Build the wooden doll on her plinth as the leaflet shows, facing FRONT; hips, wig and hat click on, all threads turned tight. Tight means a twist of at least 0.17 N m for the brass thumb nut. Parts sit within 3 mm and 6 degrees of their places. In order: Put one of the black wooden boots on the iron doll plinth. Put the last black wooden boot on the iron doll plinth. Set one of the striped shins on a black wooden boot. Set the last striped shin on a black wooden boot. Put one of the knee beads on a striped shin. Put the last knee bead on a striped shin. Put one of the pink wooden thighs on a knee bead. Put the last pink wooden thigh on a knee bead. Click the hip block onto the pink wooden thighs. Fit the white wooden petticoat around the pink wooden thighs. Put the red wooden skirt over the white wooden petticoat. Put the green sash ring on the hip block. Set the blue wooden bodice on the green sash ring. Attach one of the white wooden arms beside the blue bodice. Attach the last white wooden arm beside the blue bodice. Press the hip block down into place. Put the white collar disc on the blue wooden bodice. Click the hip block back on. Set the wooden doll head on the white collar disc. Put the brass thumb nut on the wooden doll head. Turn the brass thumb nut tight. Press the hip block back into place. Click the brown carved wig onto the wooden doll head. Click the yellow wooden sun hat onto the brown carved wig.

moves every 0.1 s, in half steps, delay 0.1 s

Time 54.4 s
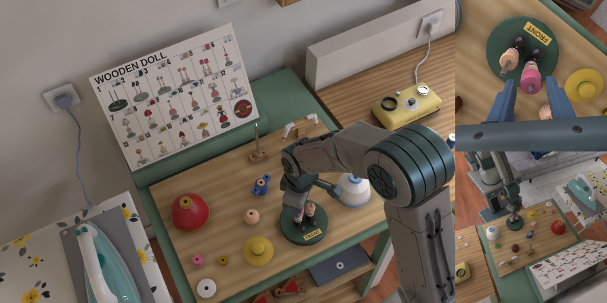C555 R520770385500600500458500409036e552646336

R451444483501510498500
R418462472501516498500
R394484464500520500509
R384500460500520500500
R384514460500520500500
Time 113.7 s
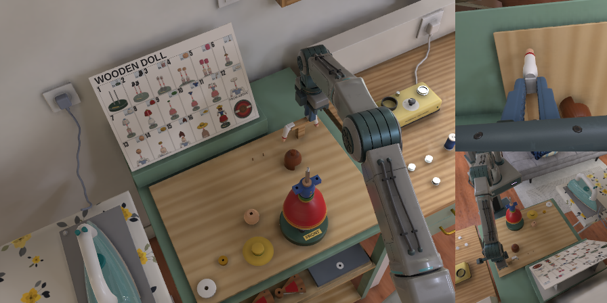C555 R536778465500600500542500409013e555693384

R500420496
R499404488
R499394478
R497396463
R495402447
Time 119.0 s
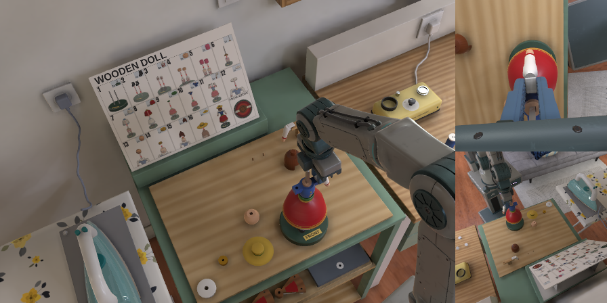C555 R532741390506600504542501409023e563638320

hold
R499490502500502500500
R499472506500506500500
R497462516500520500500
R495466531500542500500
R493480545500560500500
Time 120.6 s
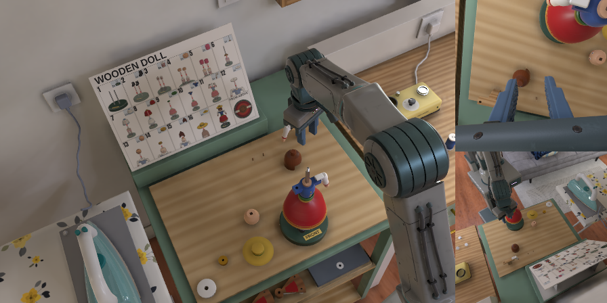C555 R527737418504600497424501435032e552649342

R491524555504574502500
R490526557502574501500
R491528560502574501500
R492530558502576501500
R491532555504576500500
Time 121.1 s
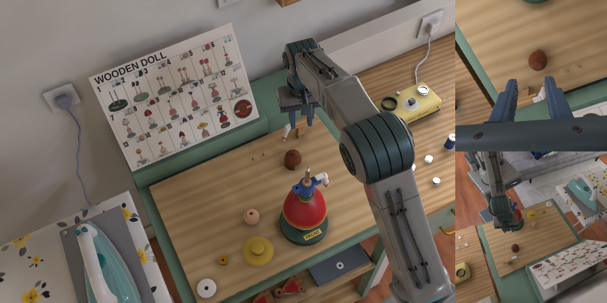C555 R525743432501600497400501495032e545658353

R490536557504574500500
R490540557503574499500
R492546558503574499500
R492550558503574499500
R491560555503572499500
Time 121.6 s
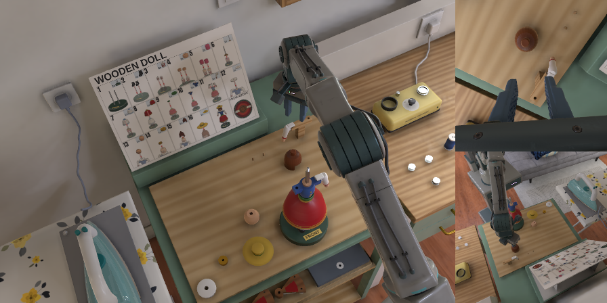C555 R523752447500600499418501557032e538672364

R492574553503570499500
R495578541503556499500
R498564525503532499500
R500540511502514501500
R501518503502504501500
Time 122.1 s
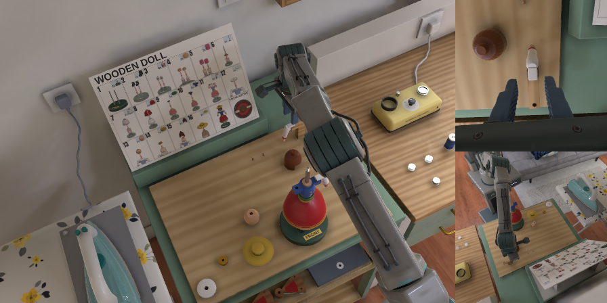C555 R521769458500600500456501590032e534689374

hold
hold
hold
R500514500
R501526498
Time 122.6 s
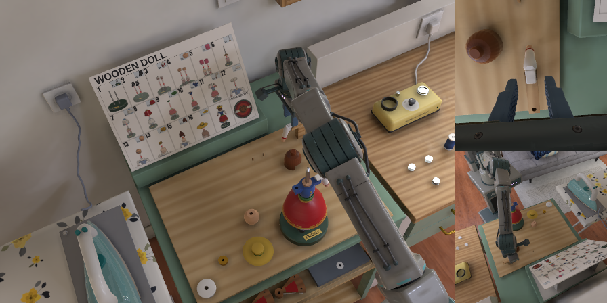C555 R521772458500600500458500591032e534690375

R501534498
R500528500
R500518500
hold
hold
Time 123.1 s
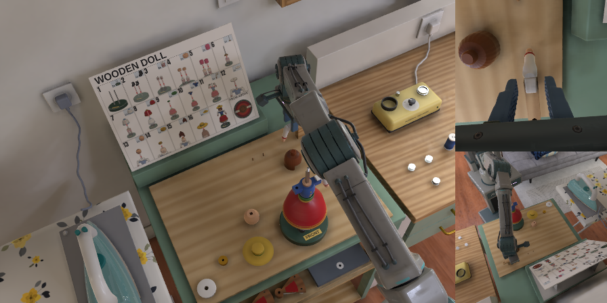C555 R521778458500600500458500591032e534692376

R500500500500500500477
R500500500
hold
hold
R500496500
R500478500500500500495
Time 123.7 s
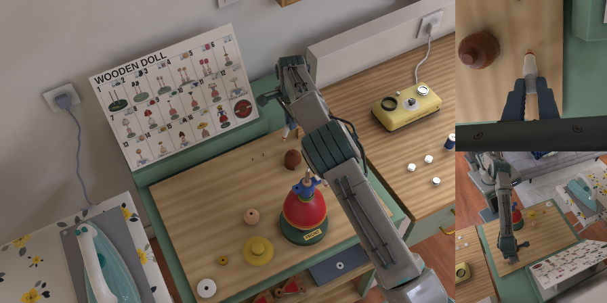C555 R521778458500600500458500591013e534692376

R501452498
R498420490
R495402476
R493396457
R490402439
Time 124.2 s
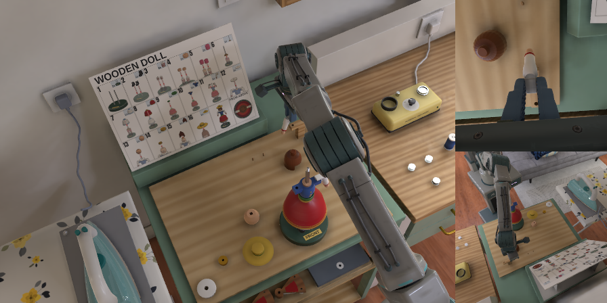C555 R520764456500600501458499591013e534685372

R488414423
R486422413
R486430404e495424412
R483438400e500430410
R483446396
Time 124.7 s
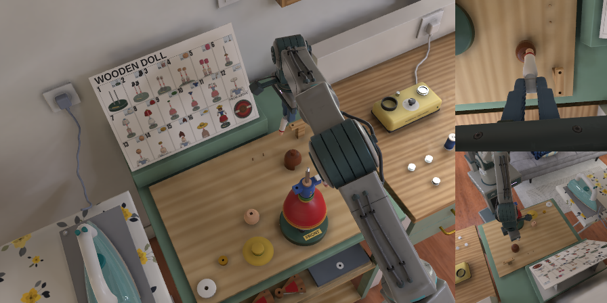C555 R518743437500600501458499591013e534664353

R484452394
R485458391
R482466387
R483476390
R484486394
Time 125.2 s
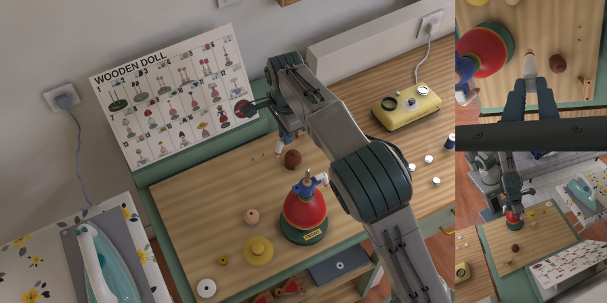C555 R513731410499600501458499591013e539648330

R486502417
R492512444
R495516472
R498512490
R499508497
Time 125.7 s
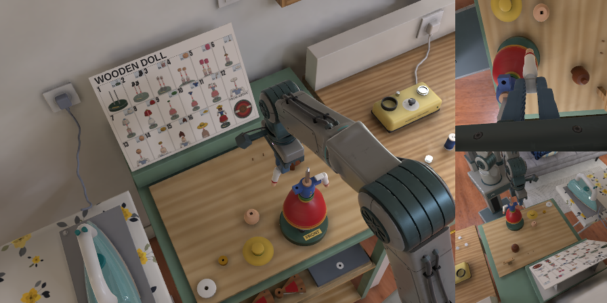C555 R511732392500600500458500591013e547642318

R500504500
hold
hold
R513498486499500502500
R524500471498500504500
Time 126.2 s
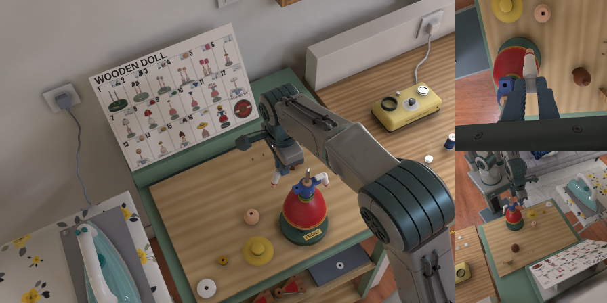C555 R511733391500600500458500591013e546642318

R534508458499500506500
R533516460499500506500
R521522472
R509518489
R501512498
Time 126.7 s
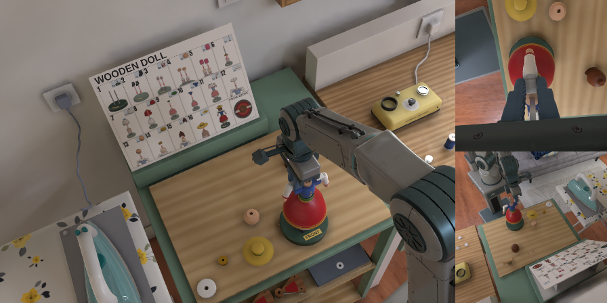C555 R517736383496600499458499591013e555639314

hold
hold
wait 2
R500502500
R497504501499498502500
R497506501
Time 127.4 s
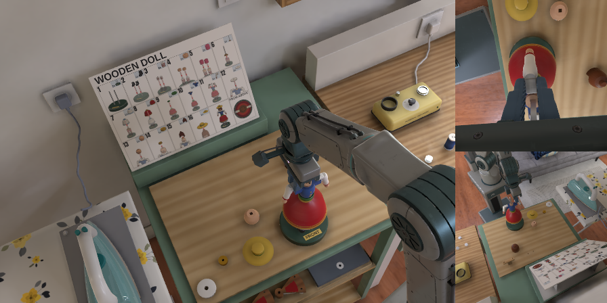C555 R517737383496600499458499591013e555639314

R500504500
R501504498
R500506500
R500508500
R500512500
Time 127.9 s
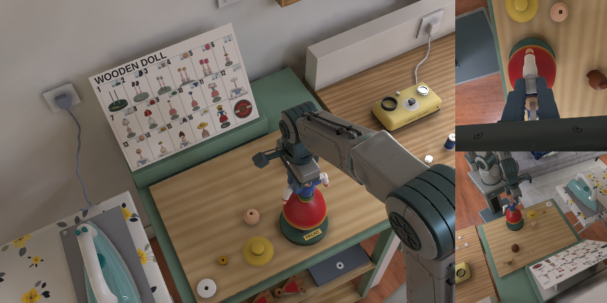C555 R517738383495600499457499590013e554639314

R500496500
hold
hold
hold
hold
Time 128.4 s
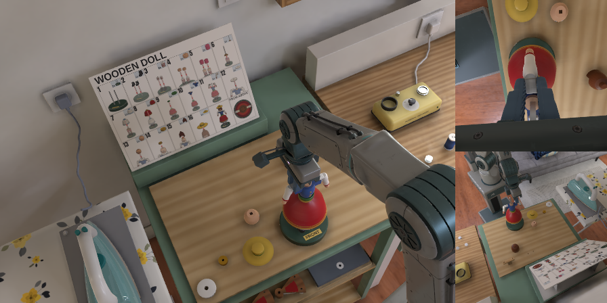C555 R517738383495600499457499590013e554639314

hold
R500502500
R500504500
R500504500
R500504500
R500504500
R498506499
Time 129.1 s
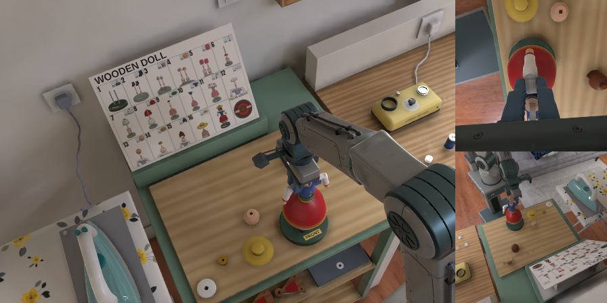C555 R517739383495600499457499590013e554639315

hold
R498504499
R500504500
R500506500
hold
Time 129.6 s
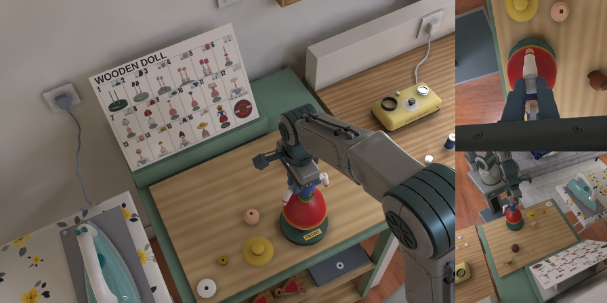C555 R517740383495600499457499590013e553639315

R498502499
R498502499
R498504499
R498506499
hold
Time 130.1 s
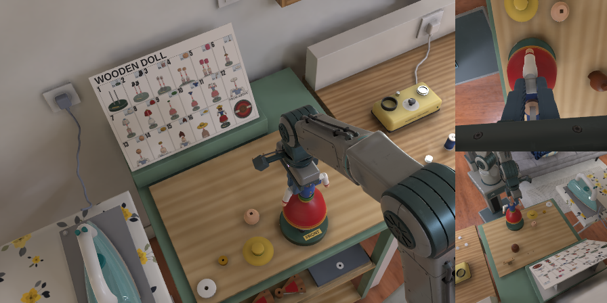C555 R517741383495600499457499590013e553639315

hold
hold
R498504499
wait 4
R499504497
hold
R496504500
R497504501
hold
R503504499
hold
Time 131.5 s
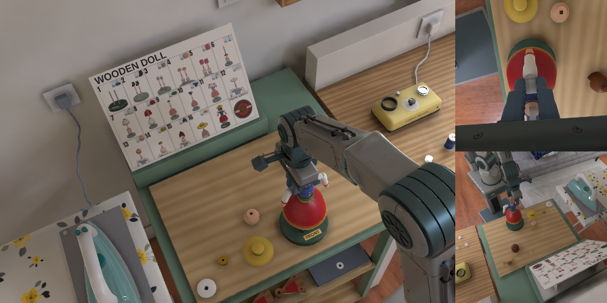C555 R517741383495600499457499590013e552640315

R501506498
hold
hold
R500504500
hold
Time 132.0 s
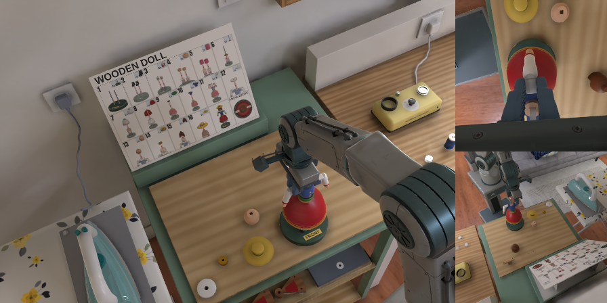C555 R517742383495600499457499590013e553639315

hold
R503504499
hold
R500504500
R498504499
R500500500
hold
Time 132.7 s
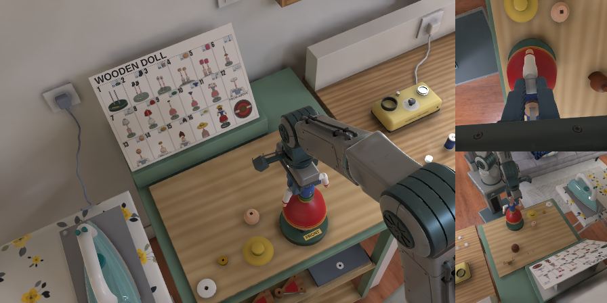C555 R517742383495600499457499590013e553639315

hold
hold
hold
R500500500500500500510
hold
hold
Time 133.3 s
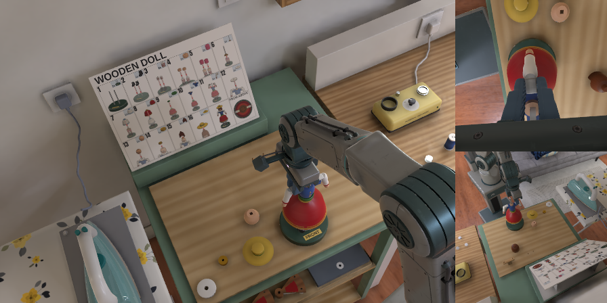C555 R517741383495600499457499590022e553639315

hold
R500496500
R500480500
R500458500
R499434502
R500424500
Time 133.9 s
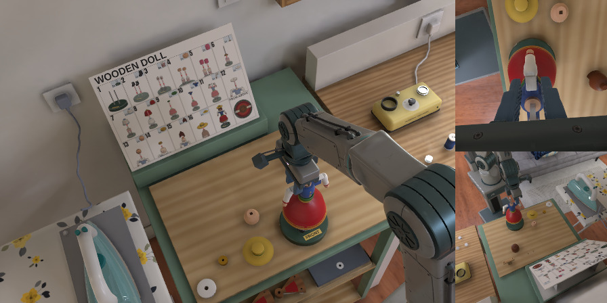C555 R517738383495600499457499590023e555639314

R500430500
R505448502501500498500
R517472510502500496500
R531490518501500494500
R537500521501500494500
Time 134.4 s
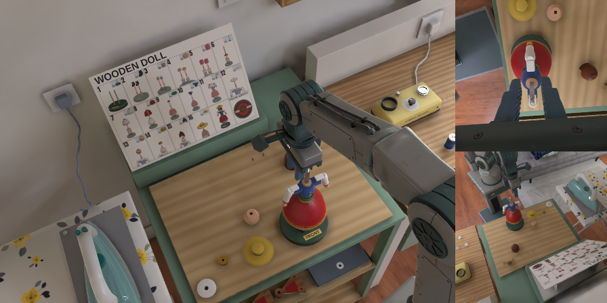C555 R518723384496600499457499590023e561637311

R530504516501500494500
R518504508
hold
hold
R500500500500500500477
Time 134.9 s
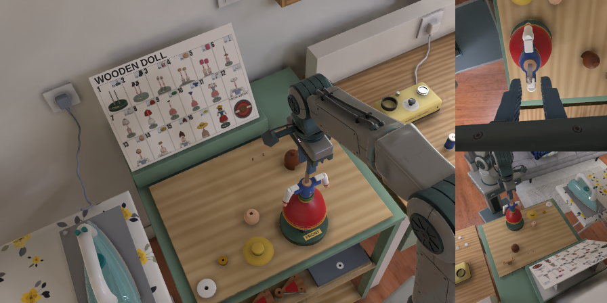C555 R524723387500600500457500590023e560637312

hold
hold
hold
R500502500
R500508500
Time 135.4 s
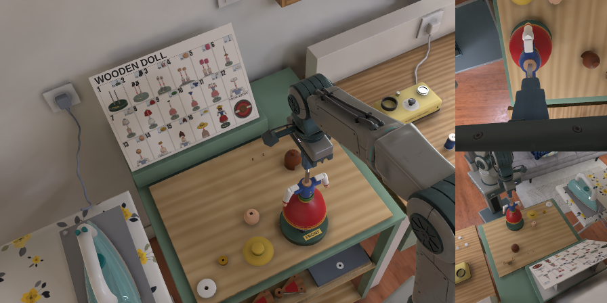C555 R524723387500600500457500590000e560637312

R500514500
R500518500
R500516500
R500514500
R500510500
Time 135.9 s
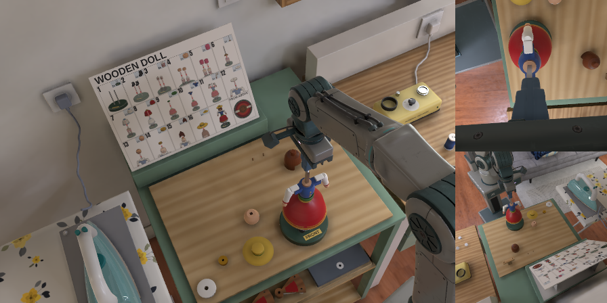C555 R524725387499600500457500590000e560637312

R500498500
R500490500
R500488500
hold
hold
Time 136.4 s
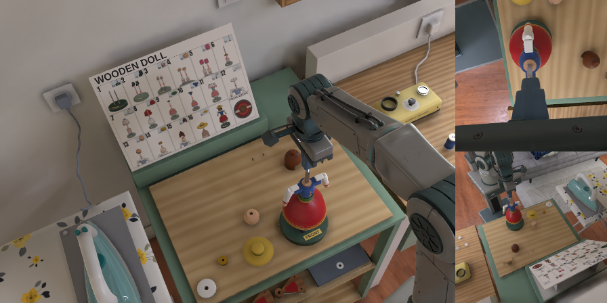C555 R524723387500600500457500590000e560638312

hold
R487492490500492500500
R471486481500484500500
R445496462500470500500
R426516450500458500540
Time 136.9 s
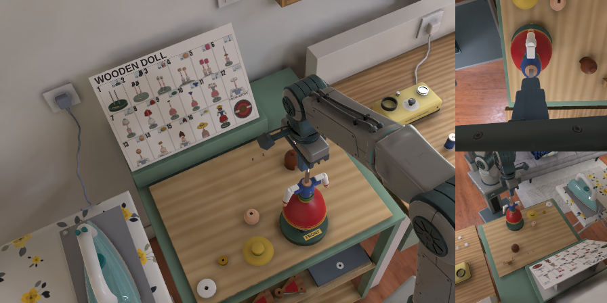C555 R521722384500600500451500587000e561637311

R414536442500450500540
R412544441500450500540
R414552442500452500537
R416554443500452500500
R420560445499454502500
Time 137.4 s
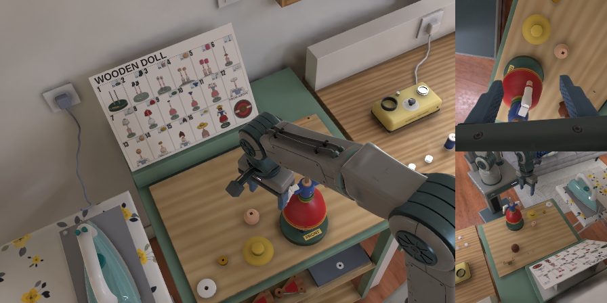C555 R499732370500600500420500559068e555638311

R421562447499456502500
R424566449499456502500
R424570449500456500500
R428574450500458500500
R430578451500460500500e429532501
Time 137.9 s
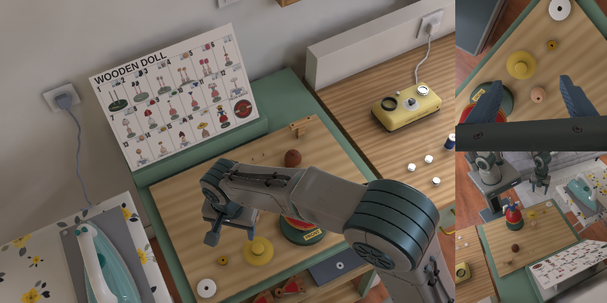C555 R480748357500600500403500524068e541643312

R434582456499464502500e429536503
R439586460499466502500e428540505
R446592463499468502500
R451596467500472500500
R460600471500478500500
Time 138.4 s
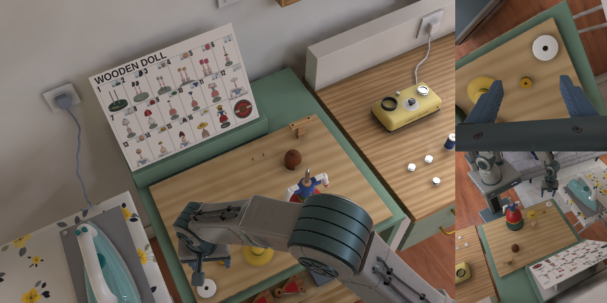C555 R464770346500600500400500493068e522652313

R470598480499484502500
R483580488499490502500
R494556495
R498528499
R502510501
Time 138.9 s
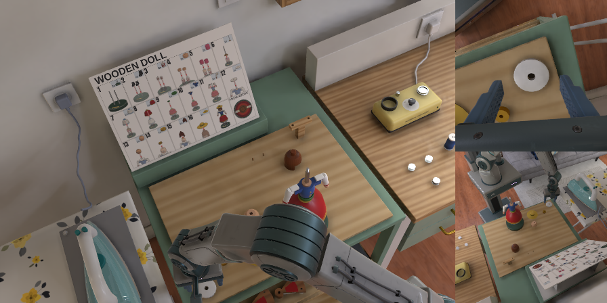C555 R458790343500600500401500483068e509664316

hold
hold
hold
R499514502500498500500
R499528502
R499536502
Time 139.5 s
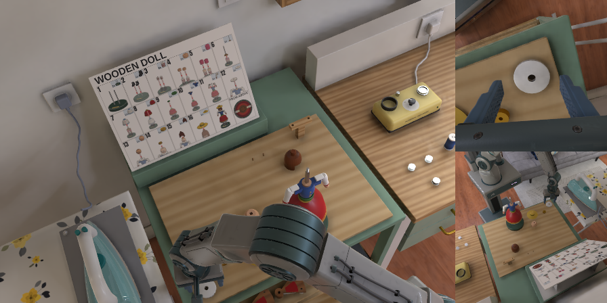C555 R458791343500600500401500483068e508665317

R498530499
R500520500
R500508500
hold
hold
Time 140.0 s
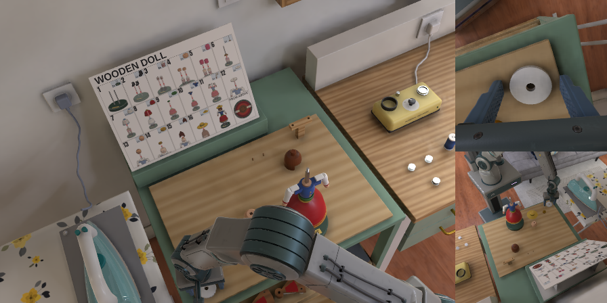C555 R458797343500600500402500482068e505669319

R500500500500500500477
hold
hold
hold
R500486500
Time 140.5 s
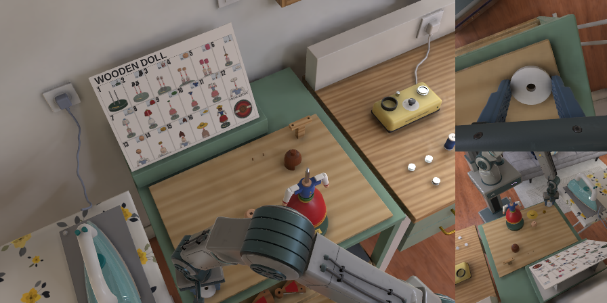C555 R458797343500600500402500482049e505669319

R502464501500500500496
R505434504
R511410509
R521394518
R531390525
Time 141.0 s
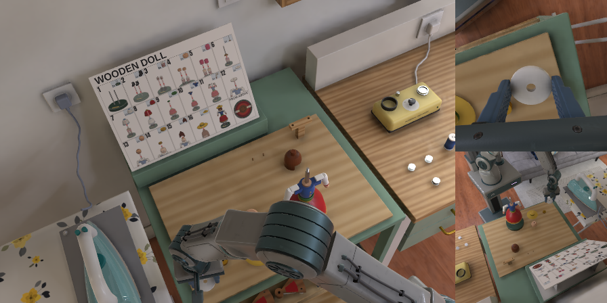C555 R459783344500600500402500482049e511662317

R539392530
R544396533
R551402538
R557406543
R560410546
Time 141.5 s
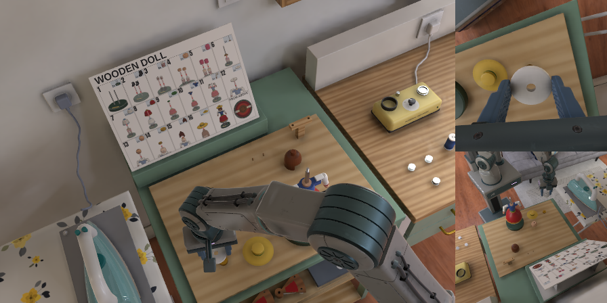C555 R470757352500600500402500482048e529648315

R563412550
R565416551
R569420552
R571426556
R574428559
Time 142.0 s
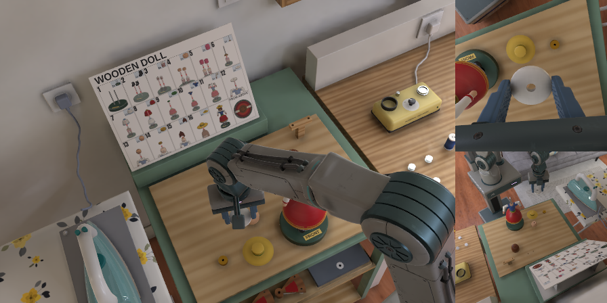C555 R487735365500600500402500482048e546641313

R576432560
R579436559
R581444560
R582452563
R571468556
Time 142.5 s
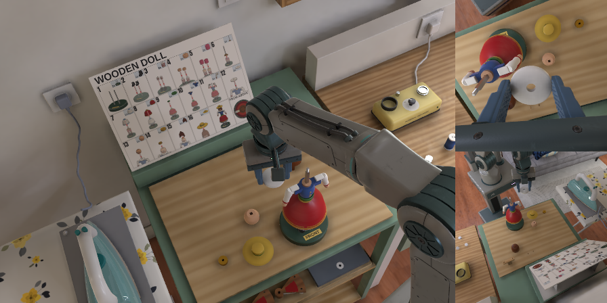C555 R507719380500600500402500482048e558638312

R556488542
R534502526
R516510514
R505510504
hold
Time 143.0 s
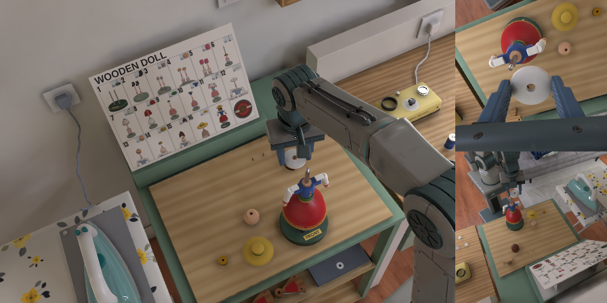C555 R517718388500600500402500482048e560638314

hold
hold
R519508496
R536516492
R541526492
R529534493
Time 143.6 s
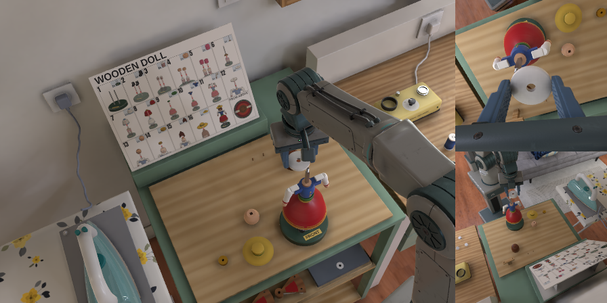C555 R521720387500600500402500482048e561637313

R514532498
R505524498
R501518498
R498518499
R500520500
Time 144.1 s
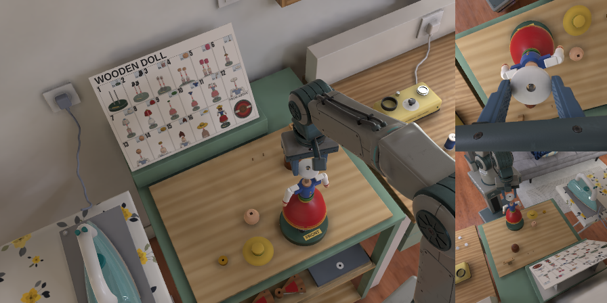C555 R525726386500600500402500482048e562637313

R500526500
R500542500
R500554500
R501548498
R501532498
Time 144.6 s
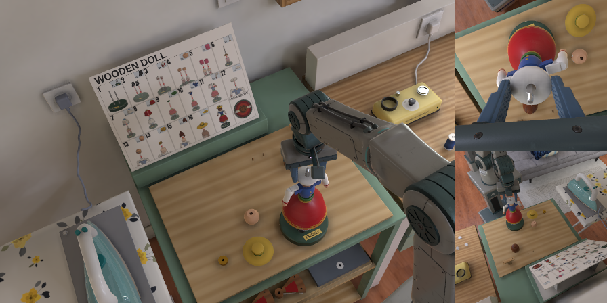C555 R525735386500600500402500482049e559638316

R501516498
hold
hold
hold
R500500500500500500511
hold
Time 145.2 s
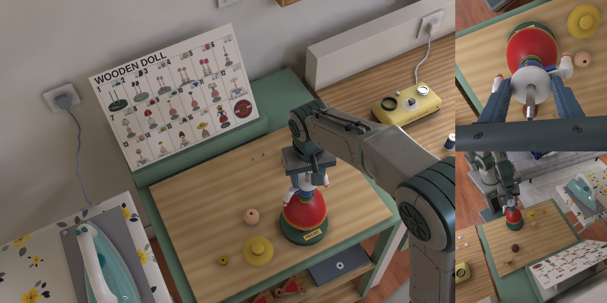C555 R525740386500600500402500482048e558639317

hold
hold
R500488500
R499466502
R499442502
